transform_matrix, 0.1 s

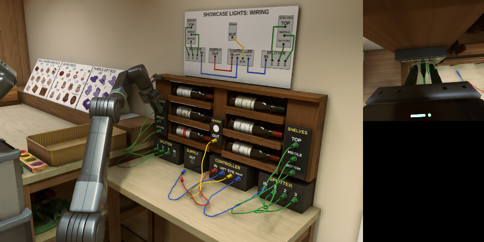R 712 372 1051, 53 0 -85, -1 -100 0, 30. Base. Camera -347 -797 1414, 70 66 -26, 69 -72 1
matrix: 0.850 -0.005 0.526 0.712 -0.004 -1.000 -0.004 0.372 0.526 0.001 -0.850 1.051; gripper: 0.030
base: 0.000 0.000 0.000

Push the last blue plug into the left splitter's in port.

matrix: 0.850 -0.005 0.527 0.705 -0.004 -1.000 -0.003 0.372 0.527 0.001 -0.850 1.056
